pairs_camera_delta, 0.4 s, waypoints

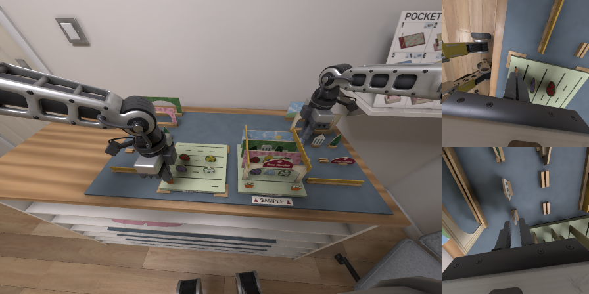R 317 -49 558, 0 70 72, -7 72 -69, 18. L -158 86 433, 0 70 71, 7 -71 70, 2. Base. Head -6 46. Camera 1299, 0 -70 -72

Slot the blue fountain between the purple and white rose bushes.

R: position x=+0 y=+15 z=+16 | L: position x=+0 y=+7 z=+7 rotation rx=+0.5 ry=-0.4 rz=-0.3 grip=-2 | base forward=+0 left=+0 turn_left=+0.0
